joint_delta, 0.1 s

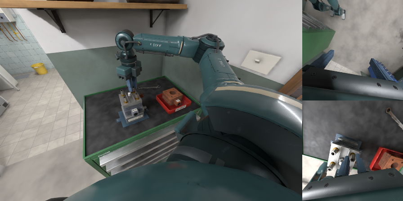R joints 107 60 -97 103 -80 96 31, 447 -297 171, 0 0 -100, 21 -98 0, 20. L joints 1 116 14 106 119 -96 21, 351 416 275, 0 0 -100, 0 100 0, 110. Torso joints 486. Base. Head -46 42. Camera 88 -60 460, 52 -53 -67, -72 -70 0

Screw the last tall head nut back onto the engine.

R498500504501498502201500 B500500500 E500500
